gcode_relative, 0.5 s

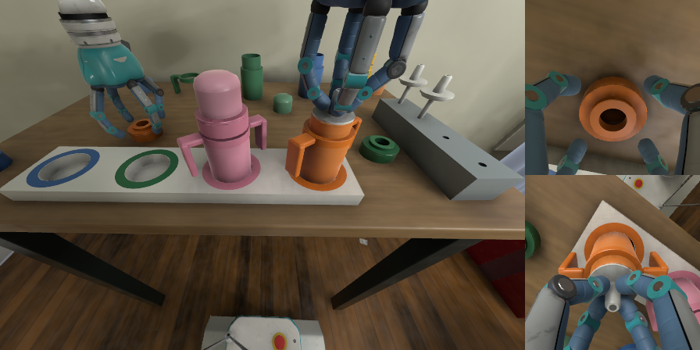R 356 -74 924, 0 0 -100, 17 99 0, 12, tips 0 -12 122, 13 0 122, 0 13 122, -13 0 122. L 473 257 829, 0 0 -100, 88 -47 0, 73, tips 0 43 123, 43 0 123, 0 -44 123, -44 0 123. Base. Camera 158 3 1003, 71 2 -71, 3 -100 0

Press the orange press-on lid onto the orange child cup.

T1 G91 G1 X-1.0 Y0.2 Z31.1 A0.0 B0.0 C0.0 S39.2
T1 M100 (thumb) 0.0 -12.6 1.0
T1 M100 (index) 12.3 0.0 0.9
T1 M100 (middle) 0.0 11.4 0.9
T1 M100 (ring) -11.7 0.0 0.9
T2 G91 G1 X0.2 Y0.0 Z-10.8 A0.0 B0.0 C0.0 S55.9
T2 M100 (thumb) 0.0 -7.5 0.0
T2 M100 (index) -6.5 0.0 0.1
T2 M100 (middle) 0.0 6.5 0.1
T2 M100 (ring) 6.5 0.0 0.0
